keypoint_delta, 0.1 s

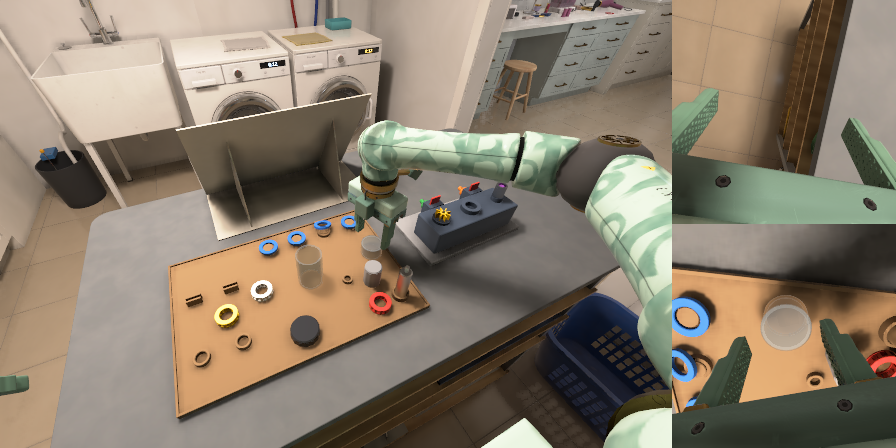R 78 461 445, 0 100 -1, 69 -1 -72, 62. L -493 446 117, -18 91 38, 91 0 42, 110. Base. Head -25 44. Camera 526, 0 70 72, 100 0 0

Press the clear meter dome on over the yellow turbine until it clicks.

R502513499500499502499499501 L500500500 B500500500
